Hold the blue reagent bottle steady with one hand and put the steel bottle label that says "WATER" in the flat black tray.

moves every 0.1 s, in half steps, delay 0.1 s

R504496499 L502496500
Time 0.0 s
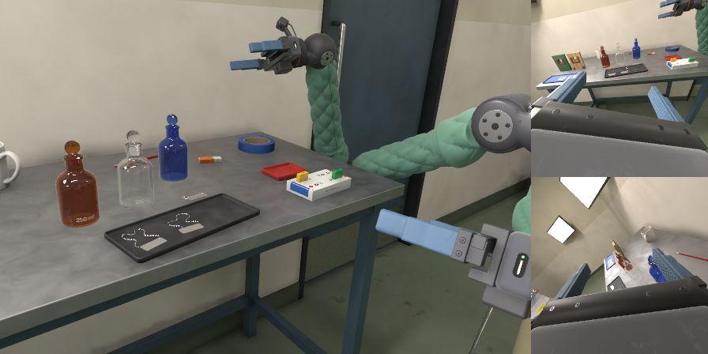C521 R490520499412507453460542582110e578620582 L542547345432507573569537562110e672627302

R498498498502500500500 L495500513500500498500
R489500498505500497500 L481506535497498495494
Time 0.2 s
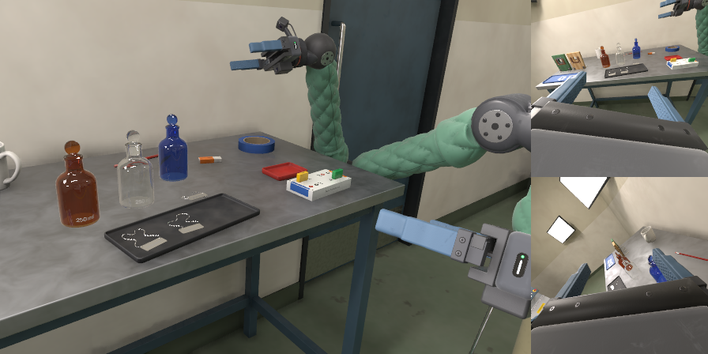C521 R490520499412507453460542582110e578620582 L541547345432507573570537562110e672627302

R479502496509498494500 L467510558496498491500
R474504495511498492500 L456514576495498487496
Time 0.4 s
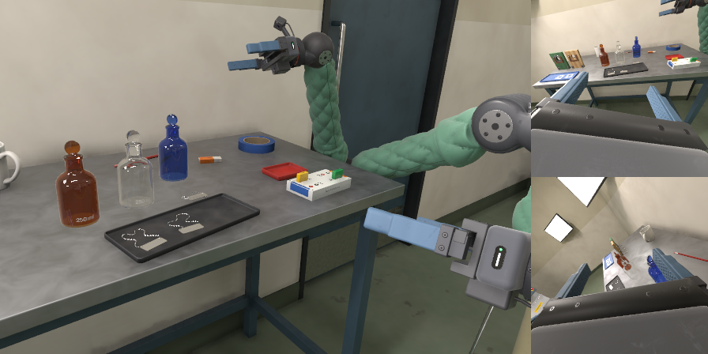C521 R488520498412510453461540583110e577618583 L538548350431510572570536562104e670626303

R470506492512498489500 L451518588494498483500
R467510490514498489500 L447520590492496483496
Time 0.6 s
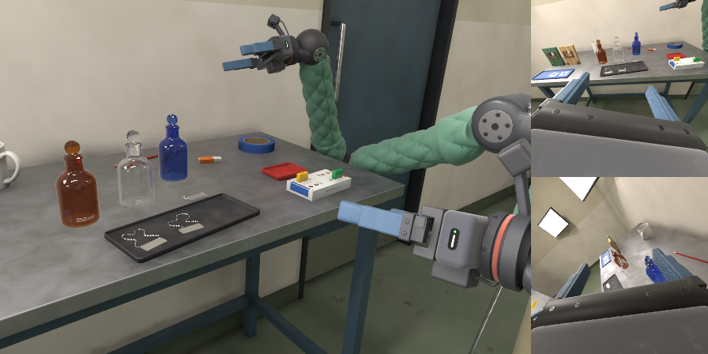C521 R484522498413515453461538584110e576614585 L533550359432515572572533561100e666624304

R468514492516498489500 L447518590492496483500
R470522494518498488500 L446520593492496483496
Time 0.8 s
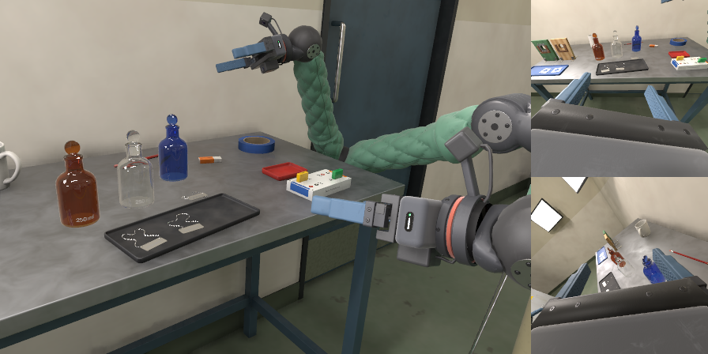C521 R480523497414521453462535586110e574609587 L527553369432521570573530562096e660621306

R474530495518498488500 L447518590492496483500
R478534494518498486500 L447518590492496483495
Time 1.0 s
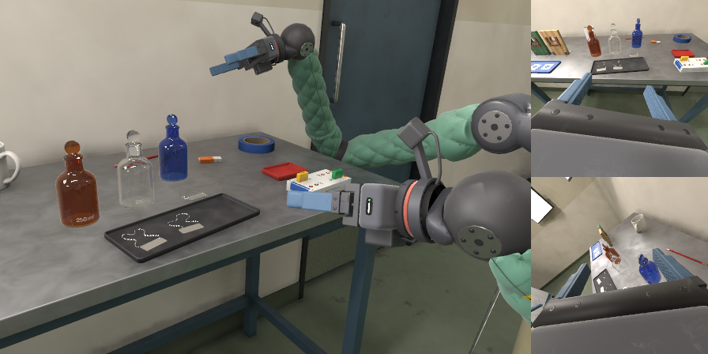C521 R477526496416528454463531588110e573604589 L521555378433528569574527562092e653618309

R483538495518498486500 L446518593492498483500
R485540497518498488500 L448518592492498483496
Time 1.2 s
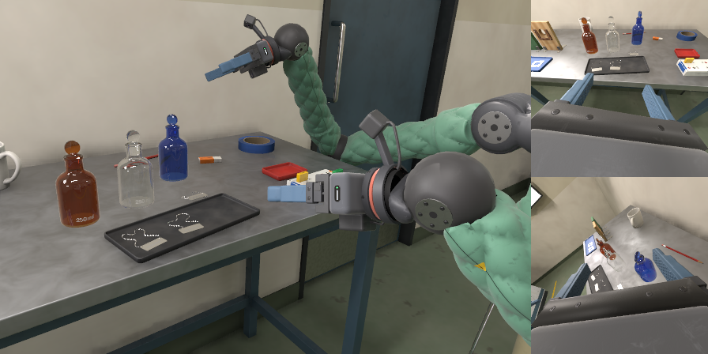C521 R474531495418535456464527589110e573600591 L514557388434534567575524562087e646615313

R485542497518498488500 L449518590494496483500
R487544497518496486500 L449518590494496483496
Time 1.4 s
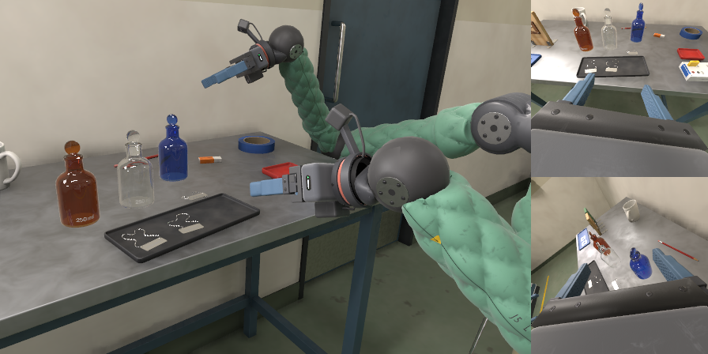C521 R472536495419542458464523591110e573597592 L508560398436540566576520562083e638611318

R489546498518496486500 L447518590492496483500e432460559
R489546498518498486500 L446518595492496483496e431456563
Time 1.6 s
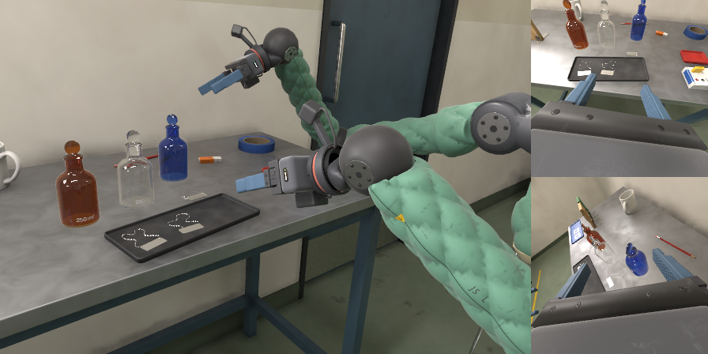C521 R470541495422549460464519591110e573594593 L502562408438545564576516562079e632608323

R489546498516498487500 L447516590493496485500e434456567
R489544498518498488500 L449518592492496483496
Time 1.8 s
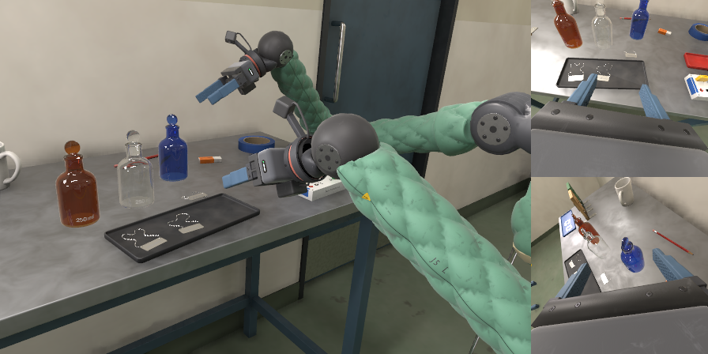C521 R469546495425555462464515592110e572592594 L496564418440551562577513563075e625603329

R489540498516498489500 L449516590492496483500
R491536498514498489500 L449516590493496485496
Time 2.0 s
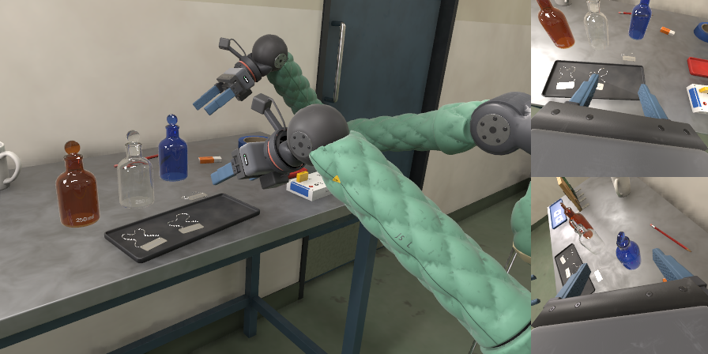C521 R467552495428560466464510593110e572589595 L490567428443556560577510564071e618599337

R492532500514498489500 L449516588493496485500e443452589
R494530499513498491500 L450516586495498485500e447448590
